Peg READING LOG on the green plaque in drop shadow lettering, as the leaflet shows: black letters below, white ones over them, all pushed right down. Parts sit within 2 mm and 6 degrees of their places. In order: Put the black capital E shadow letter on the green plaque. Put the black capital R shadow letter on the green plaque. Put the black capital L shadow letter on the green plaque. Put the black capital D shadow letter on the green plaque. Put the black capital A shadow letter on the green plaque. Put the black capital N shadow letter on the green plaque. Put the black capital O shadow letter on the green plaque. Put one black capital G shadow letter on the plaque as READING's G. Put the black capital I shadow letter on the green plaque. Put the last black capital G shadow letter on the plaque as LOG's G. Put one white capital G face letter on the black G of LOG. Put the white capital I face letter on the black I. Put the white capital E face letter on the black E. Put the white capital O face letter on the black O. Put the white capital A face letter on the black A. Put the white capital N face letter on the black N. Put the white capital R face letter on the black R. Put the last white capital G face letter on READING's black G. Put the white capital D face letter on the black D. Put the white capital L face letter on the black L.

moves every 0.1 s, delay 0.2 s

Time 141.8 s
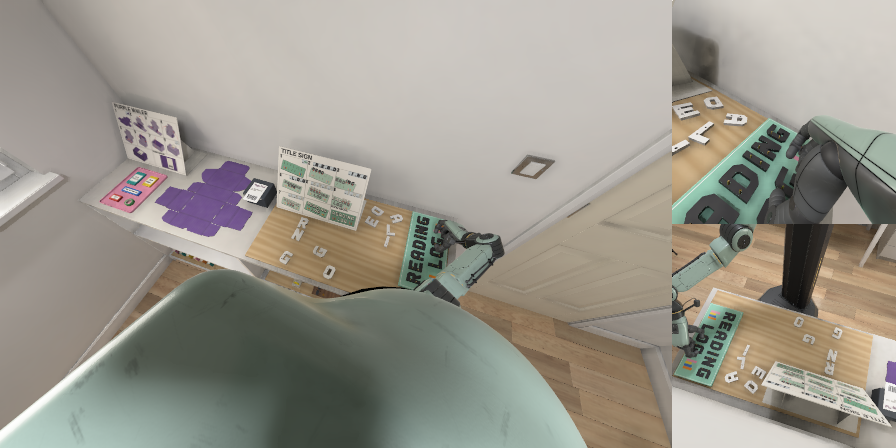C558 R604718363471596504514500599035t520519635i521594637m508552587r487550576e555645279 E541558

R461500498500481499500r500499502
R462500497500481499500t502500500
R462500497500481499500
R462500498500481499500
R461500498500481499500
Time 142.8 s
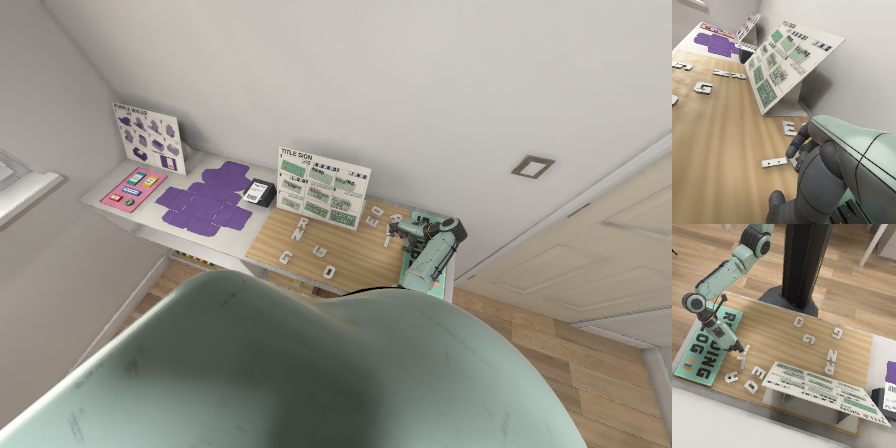C558 R560718359483598487442500581035t520519636i521594637m508552589r487548580e538653278 E541558

R462500497501481499500
R462500497501482499500
R462500497501482500500
R462499497501482500500
R462499496502482500500
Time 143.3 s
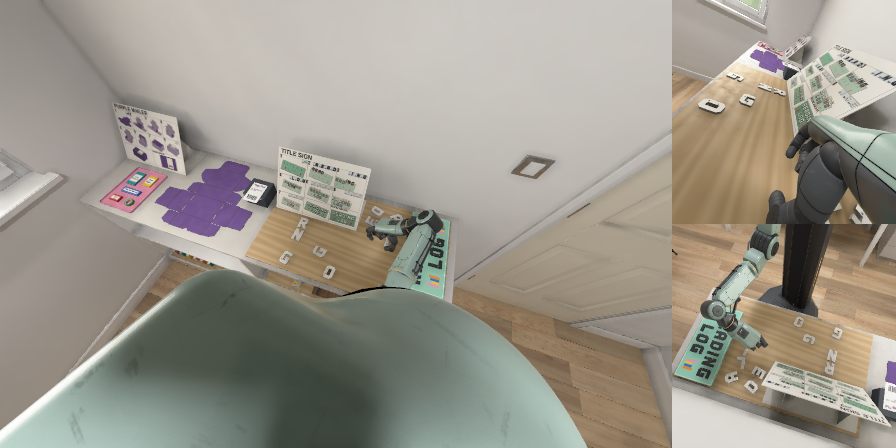C558 R541718357490598485419500559035t520519636i521594637m508552589r487548580e530655279 E541558

R462500496502481500500
R462500496502481500500
R462500497501482500500
R462500497501482500500
R463500496502482500500
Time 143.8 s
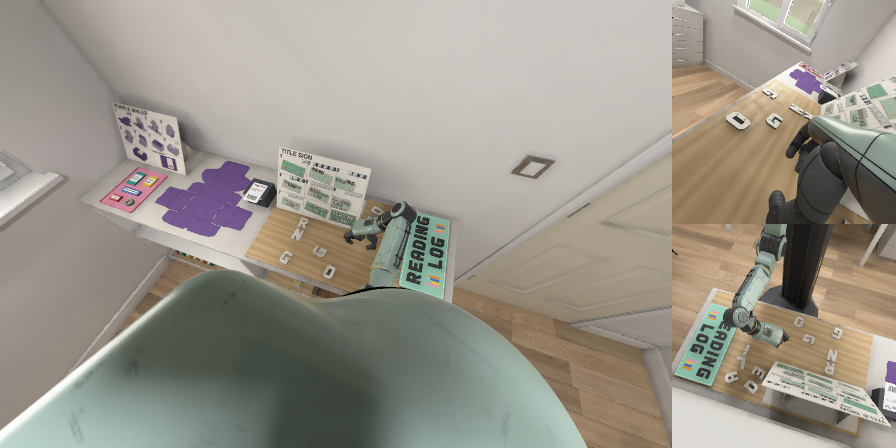C558 R520718355497599486404500527035t520519636i521594637m508552589r487548580e522656280 E541558

R462500496502482500500
R462500496502482501500
R463499496502482501500
R463499496502482501500
R463500497502482501500
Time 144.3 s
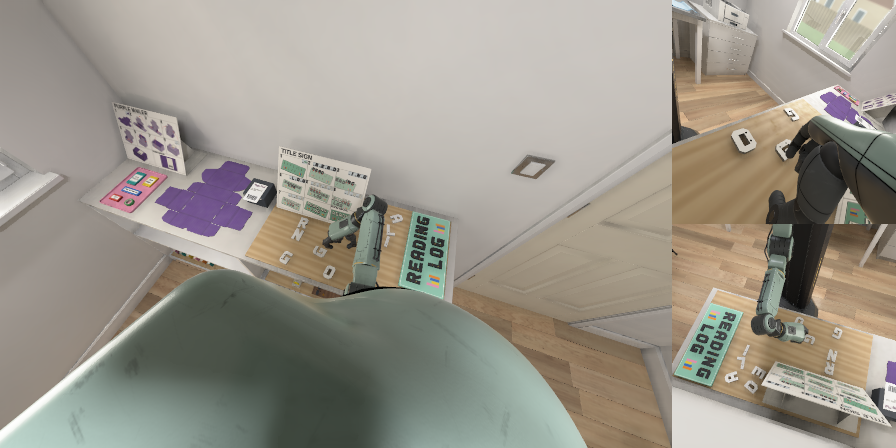C558 R499718353502599489400501491035t520519636i521594637m508552589r487548580e514656283 E541558

R463500496502482501500
R463500495501482501500
R462500495501482502500
R462500497502482502500
R463500497502482502500
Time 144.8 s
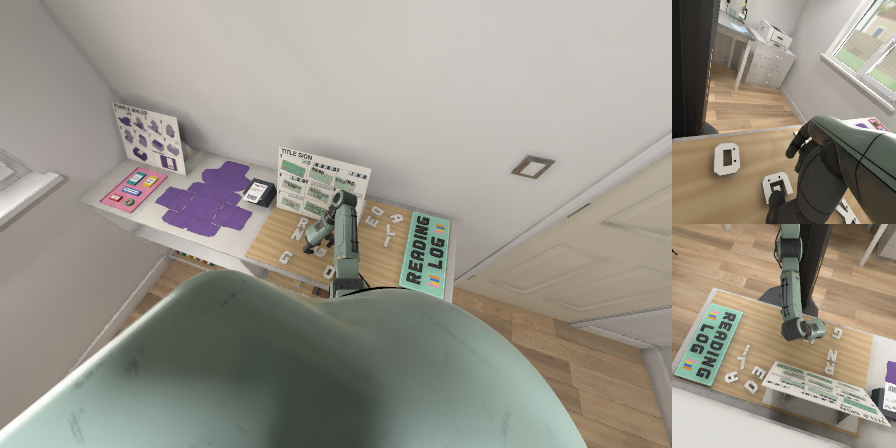C558 R478718351503600494410500457035t520519636i521594637m508552589r487548580e505654287 E541558

R463499496502482502500
R463499496502482502500
R463500495501482502500
R463501496501482502500
R464507496501482502500
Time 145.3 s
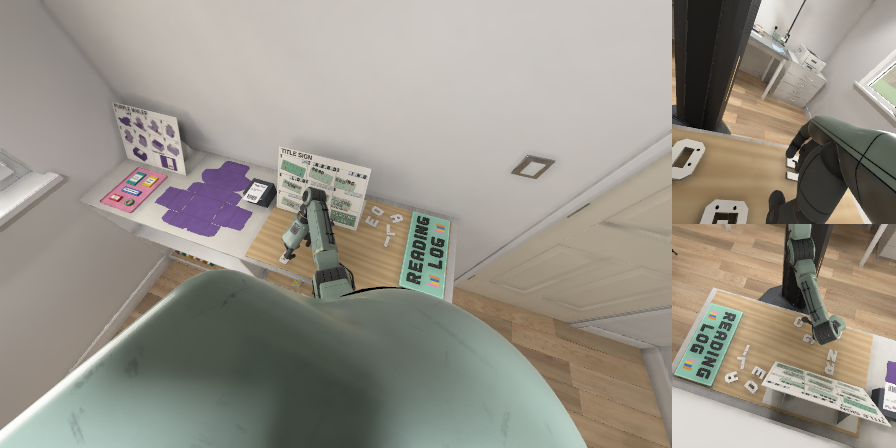C558 R455718349502600498433500426035t520519636i521594637m508552589r487548580e494650293 E541558

R466514496501483502500
R477522498501489501500
R491526500501496501500
R499520500500499501500
R501510500
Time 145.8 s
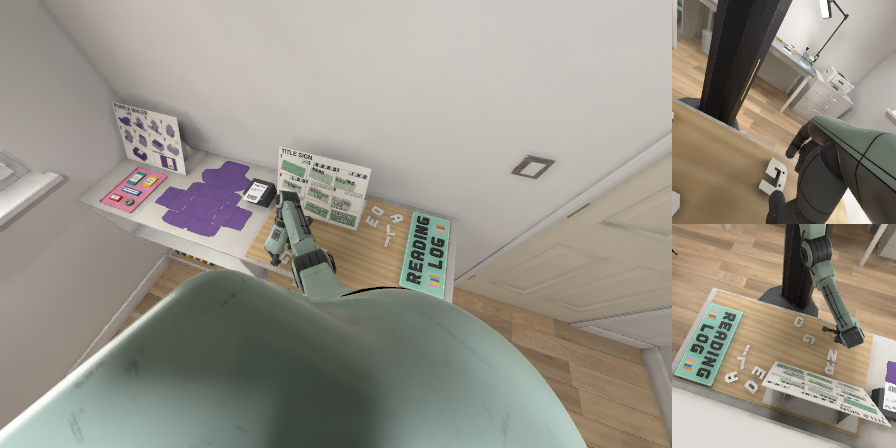C558 R443727348501600500450500413035t520519636i521594637m508552589r487548580e483642302 E541558

R500504500
R500501500
hold
hold
hold
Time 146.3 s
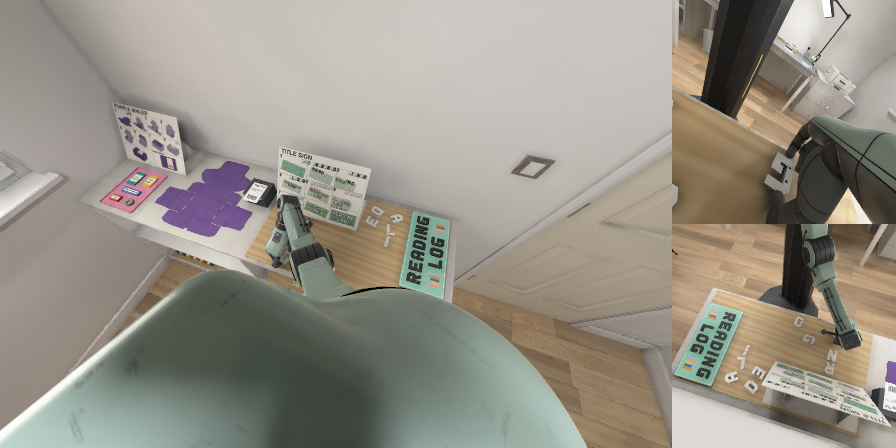C558 R443730348500600500450500413035t520519636i521594637m508552589r487548580e482640304 E541558

R501501499t502503494i501496494
R500503498t502505493i501495493
R500502499i501495494
Rt500499501i499500500
R500497500t499502503i500497501m500500499r500500499
R500492500i500496501m500500497r500500497
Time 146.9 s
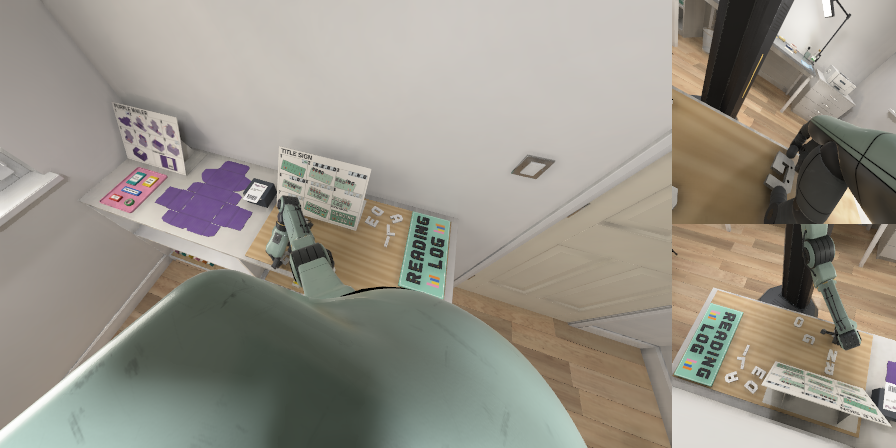C558 R443731348500600500450500413029t522522630i522590631m508552589r487548580e482640303 E541558

R500484500t500504499i501496498m500500496r500500496
R500477500t501505498i501496498m500500496
R500475499t501506495i501495497m500500496r500500497
R500480499t500498498i500499500m500500505r500500504
R501491499t500499499
